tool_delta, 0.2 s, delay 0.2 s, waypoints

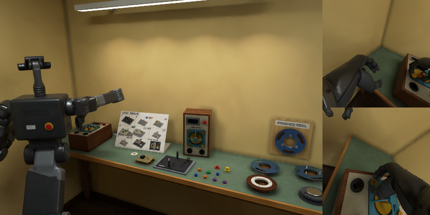R -680 678 1922, 1 100 0, -66 0 75, 25, tips 15 28 124, 23 68 125, 7 67 125, -10 40 66, -21 39 59. L -887 615 1845, 64 71 30, 42 0 -91, 29, tips 15 -25 124, 24 -68 125, 6 -69 126, -10 -40 66, -21 -39 60. Base. Camera 836, -1 26 96, 100 2 0

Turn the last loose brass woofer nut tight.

R498501499499500447502t500498501i501500501m500501500r500500501l500501499 L500500500500500500501t500501500m500500500r500500499l500500500 B500500500
